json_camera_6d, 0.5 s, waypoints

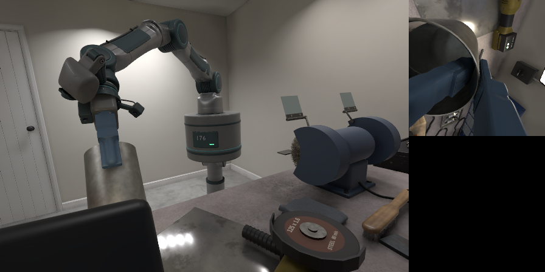R -170 47 351, 33 85 -42, 31 -52 -80, 5. Camera 314, -6 -98 -19
{"arm": {"position": [-0.170, 0.047, 0.351], "rotation": [0.891, -0.132, 0.435, 0.313, -0.516, -0.797], "gripper": 0.005}}

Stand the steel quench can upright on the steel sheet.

{"arm": {"position": [-0.148, 0.054, 0.336], "rotation": [0.884, -0.129, 0.449, 0.364, -0.414, -0.835], "gripper": 0.000}}
